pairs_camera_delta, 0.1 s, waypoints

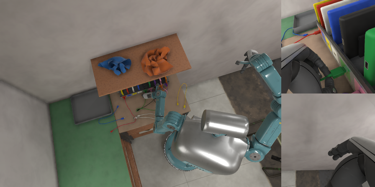R 600 -176 1065, 9 33 94, 38 -88 27, 96, tips 15 -12 123, 21 106 124, 4 106 125. L 52 5 1729, -7 -11 99, 95 -30 4, 0, tips 17 -38 106, 19 -53 108, 7 -44 74. Base. Camera 1653, -9 -33 -94

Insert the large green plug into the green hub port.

R: position x=+0 y=-1 z=+0 rotation rx=+0.1 ry=+0.0 rz=+0.0 | L: position x=-2 y=-10 z=+2 rotation rx=-0.3 ry=-0.3 rz=+0.1 grip=+1 thumb thumb_x=+2 thumb_y=-10 thumb_z=-6 index index_x=+3 index_y=+11 index_z=-6 middle middle_x=+0 middle_y=+0 middle_z=-3 | base forward=+0 left=+0 turn_left=-0.1
